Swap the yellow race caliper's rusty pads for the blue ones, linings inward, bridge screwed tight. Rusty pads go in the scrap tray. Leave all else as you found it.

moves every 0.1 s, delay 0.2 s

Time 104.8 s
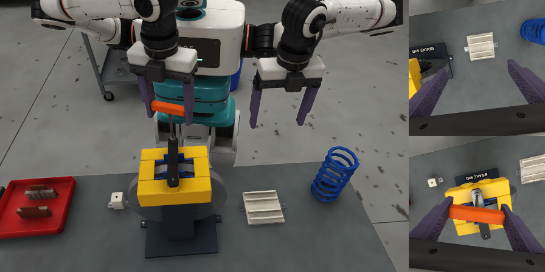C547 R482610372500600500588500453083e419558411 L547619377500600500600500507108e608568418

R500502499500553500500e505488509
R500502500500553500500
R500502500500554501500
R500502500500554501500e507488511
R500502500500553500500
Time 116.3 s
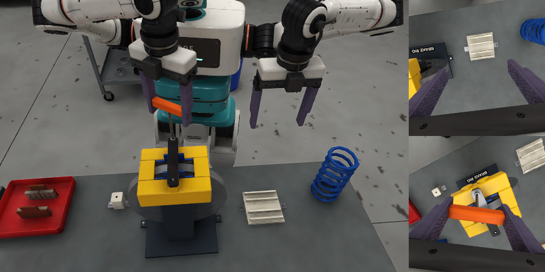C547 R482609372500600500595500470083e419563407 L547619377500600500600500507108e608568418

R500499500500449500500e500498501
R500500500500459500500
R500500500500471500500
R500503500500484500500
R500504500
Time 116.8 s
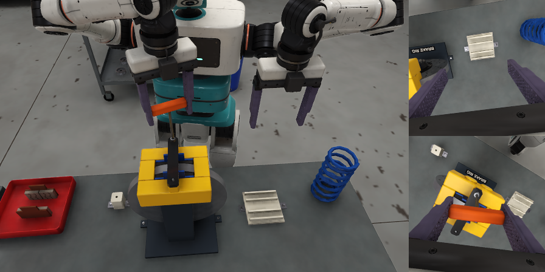C547 R482609372500600500587500550083e419563407 L547619377500600500600500507108e608568418

R500505500
R500505500
hold
R500502500
hold
hold
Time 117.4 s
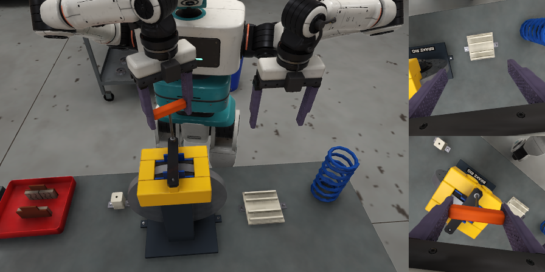C547 R482610372500600500584500554083e418564406 L547619377500600500600500507108e608568418

R500502500500510500500
R500502500500523500500e500494505
R500502500500536500500
R500502500500546500500
R500502500501550500500e502489507
R500502499501550500500
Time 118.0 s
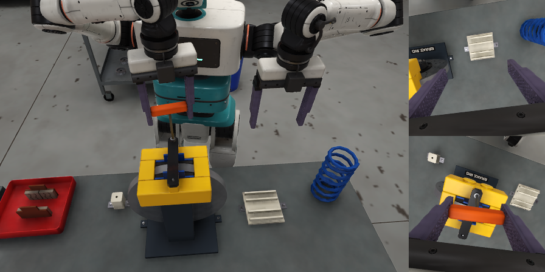C547 R482610372500600499600500506083e419561409 L547619377500600500600500507108e608568418

R500502500500550500500
R500502500500551501500
R500502500500551500500e504488509
R500502500500551500500
R500502500500551500500
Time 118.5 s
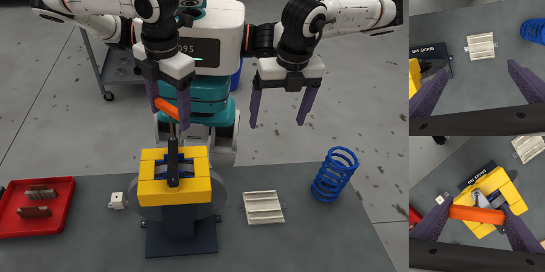C547 R482610372500600500562500422083e420555413 L547619377500600500600500507108e608568418

R500502499500550500500e506489510
R500503499501550500500
R500502500500551500500
R500502500500551501500e508487512
R500502500500551501500
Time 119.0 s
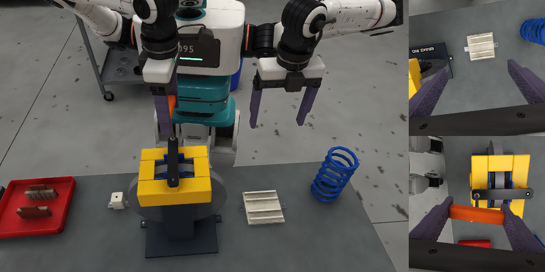C547 R482610372500600500472500404083e423550418 L547619377500600500600500507108e608568418

R500503500500551500500
R499503500500550500500e510490512
R499503500500550500500
R500503500500551501500
R500503500501551501500e508496505
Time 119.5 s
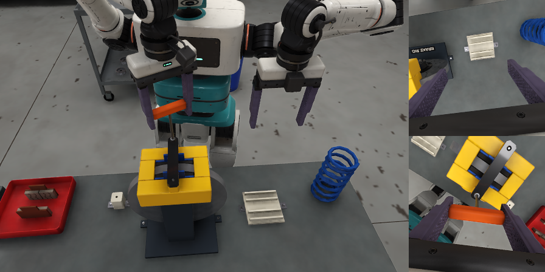C547 R482610372501600500405501468083e428543425 L547619377500600500600500507108e608568418

R500503500501549501500e501501500
R499503500500544500500
R499503500500538500500e498501500
R500503500500531501500
R500503500501526501500e499501498
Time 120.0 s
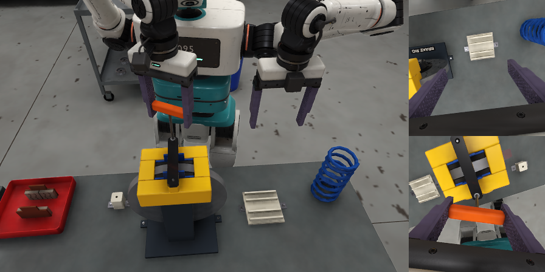C547 R482611372500600500414500552083e430542426 L547619377500600500600500507108e608568418

R500503500500524500500e497501498
R499503501500524500500
R500503500500525500500e502499502
R500502500500525500500e499501499
R500503500500525500500
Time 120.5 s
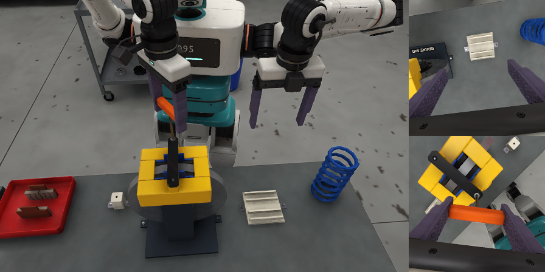C547 R482611372500600500446500584083e430542426 L547619377500600500600500507108e608568418

R500502501500525500500e499500500
R500502501500526500500
R500502501500526500500e501499501
R500503501500526500500
R500503501500526500500
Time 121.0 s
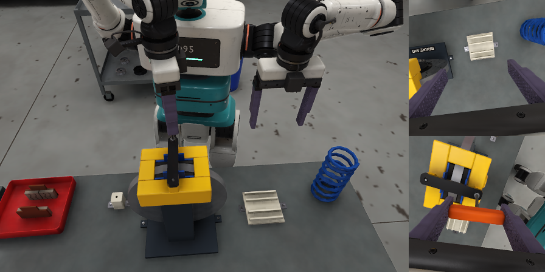C547 R482611372500600500486500599083e430542426 L547619377500600500600500507108e608568418

R500503501500521500500
R500503501500515500500
R500502501500513500500
R500502501500513500500
R500502501500512500500
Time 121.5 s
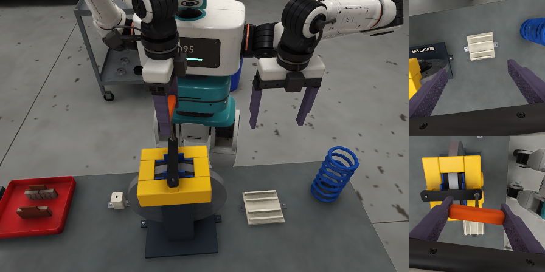C547 R482611372500600500514500599083e431541428 L547619377500600500600500507108e608568418

R500502501500512500500
R500502501500513500500
R500500500500498500500
R500500500500494500500
hold
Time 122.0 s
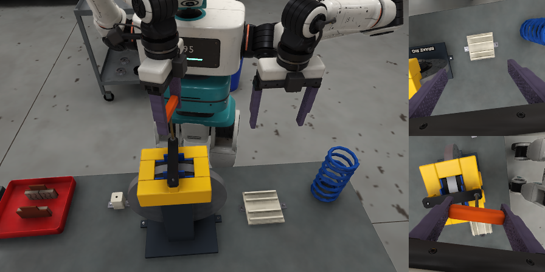C547 R482611372500600500521500598083e432541428 L547619377500600500600500507108e608568418

hold
hold
R500499500500497500500
R500497500500495500500
R500491500
R499486500500497500500
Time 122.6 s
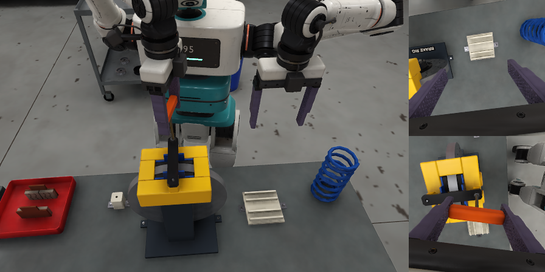C547 R482610372500600500517500599083e431541428 L547619377500600500600500507108e608568418

R491483500500485500500
R482484500500472500500
R476490501500463500500
R474497501500458500500
R473500501500456501500
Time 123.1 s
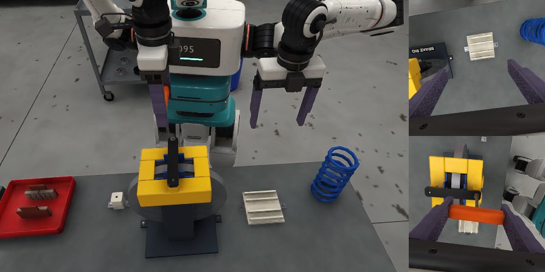C547 R477603372501600500486500599083e424542427 L547619377500600500600500507108e608568418

R473500501500456501500e474508498
R473500501501456500500e474508499
R473500501501456500500
R473501501500456500500
R474501501500456500500
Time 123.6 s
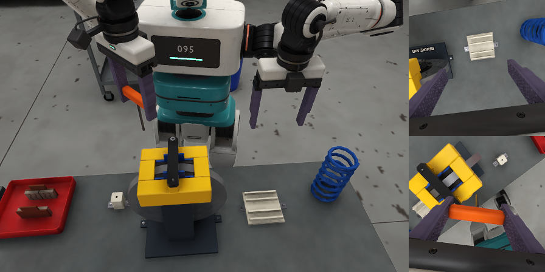C547 R462602372500600501416500555083e409547426 L547619377500600500600500507108e608568418

R474501501500457501500
R474502501500456501500
R475504500500456500500e479513501
R476506500500456500500e480513502
R477509501500456500500e480516501
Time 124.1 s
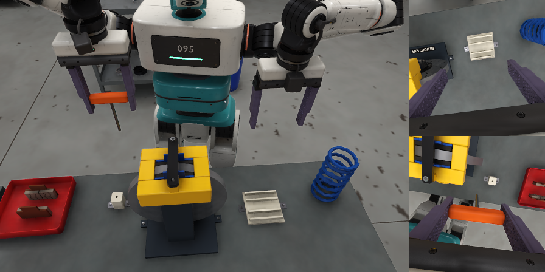C547 R447603373500600500404500473083e395555425 L547619377500600500600500507108e608568418

R479511501500456500500e481517500
R481515501500456500500e482518500
R482519501500456501500e482519500
R484524500500456501500e483520500
R487529500501456500500e484521500
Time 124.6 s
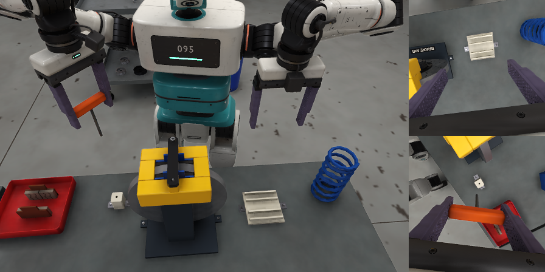C547 R435610373500600500456500410083e384565425 L547619377500600500600500507108e608568418

R491537500501456500500e484524499
R495543500500457500500e485525498
R497548500500459500500e488524498
R499551500500460500500
R500551500500460500500
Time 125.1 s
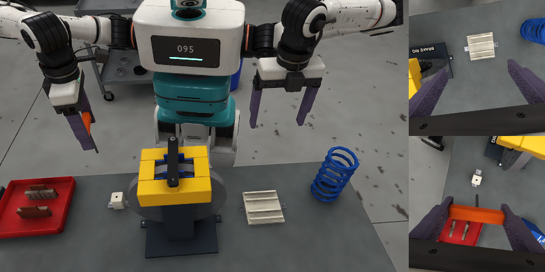C547 R430630373500600500538500407083e376578425 L547619377500600500600500507108e608568418

R500551500500461500500
R501551500500461500500
R501551500500461500500
R500548500500462500500e497519498
R499544500499466500500
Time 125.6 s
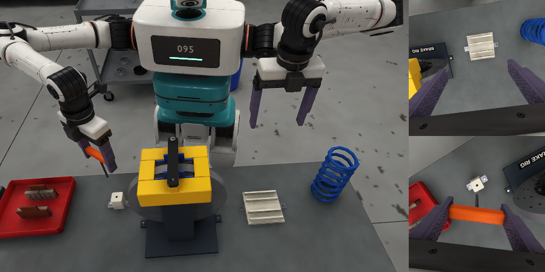C547 R430659373500600500591500459083e373593422 L547619377500600500600500507108e608568418

R500532500499475500500
R500519500500484500500
R500509500500492500500
hold
hold
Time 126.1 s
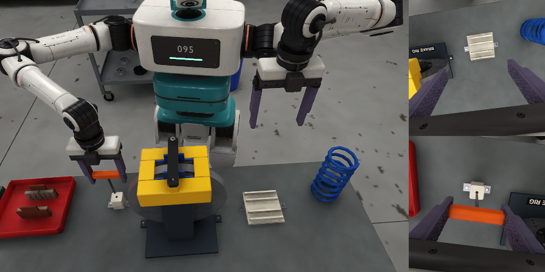C547 R429677373500600500600500507083e372599421 L547619377500600500600500507108e607568418

hold
hold
R500505500
R500511500
R500518500
R500522500
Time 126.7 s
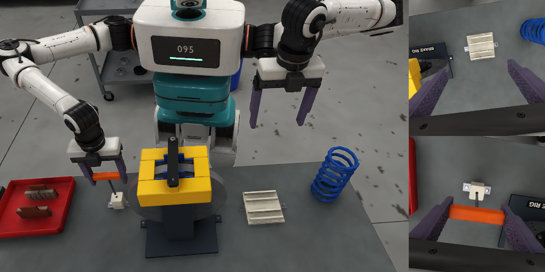C547 R430679373500600500600500508083e373600421 L547619377500600500600500507108e607568418

R500523500
R500521500
R500516500
R500511500
R500505500
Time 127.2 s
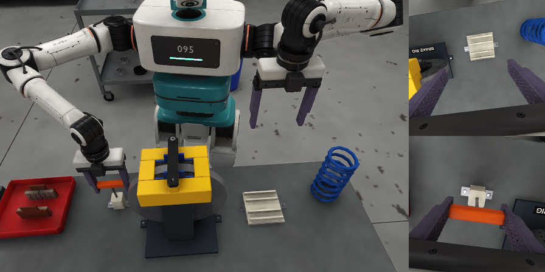C547 R429691373500600500600500507083e373605420 L547619377500600500600500507108e607568418

hold
hold
R500500500500500500525
hold
hold
hold
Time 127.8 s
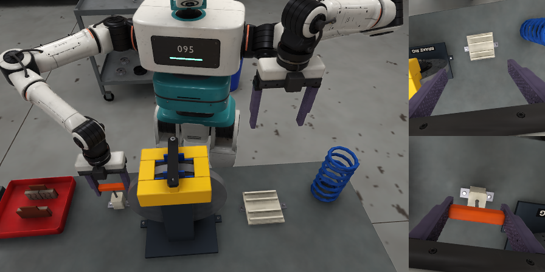C547 R429693373500600500600500507083e373606420 L547619377500600500600500507108e607568418

hold
hold
hold
hold
R500494500
R500487500
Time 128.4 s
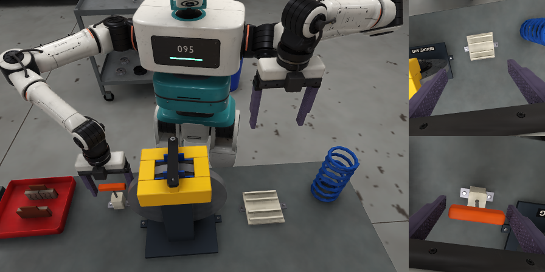C547 R429693373500600500600500507108e373606420 L547619377500600500600500507108e607568418

R500476500e499485502
R500465500e499481503
R498458501
R495455503
R491455505
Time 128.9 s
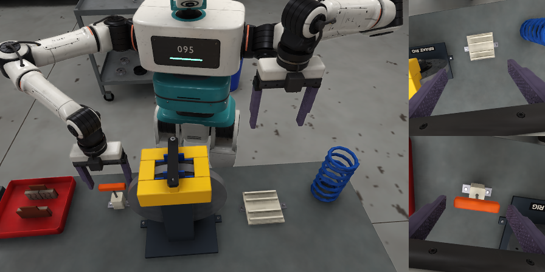C547 R429677373500600500600500507108e372599422 L547619377500600500600500507108e607569418

R488457507
R487460508
R488465507
R492475505
R495485503
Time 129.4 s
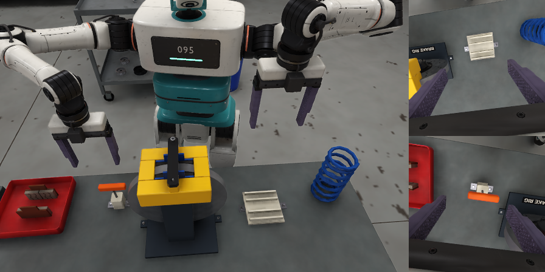C547 R423654377500600499600500508108e368591429 L547619377500600500600500507108e607569418

R497493501
hold
hold
hold
hold
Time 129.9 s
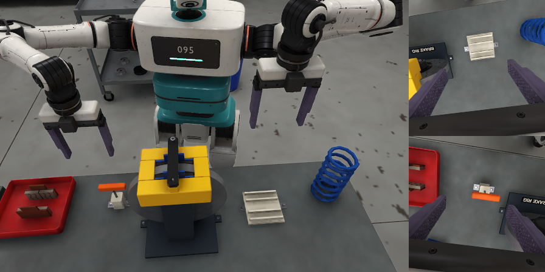C547 R422650378500600500600500507108e368590430 L547619377500600500600500507108e607569418

hold
hold
hold
hold
hold
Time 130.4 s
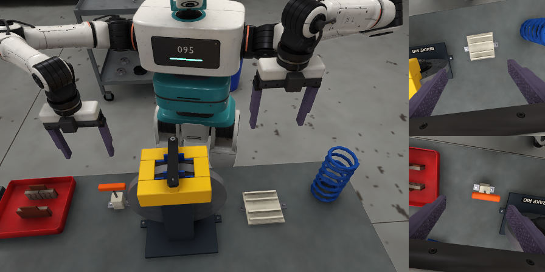C547 R422650378500600500600500507108e368590430 L547619377500600500600500507108e607569418

hold
hold
hold
hold
hold
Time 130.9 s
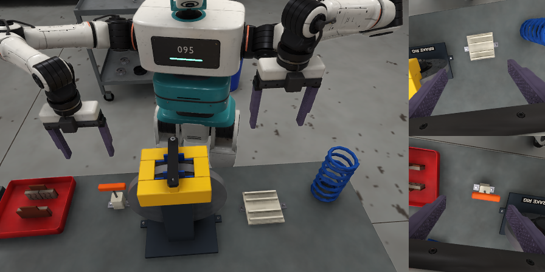C547 R422650378500600500600500507108e368590430 L547619377500600500600500507108e607569418

done
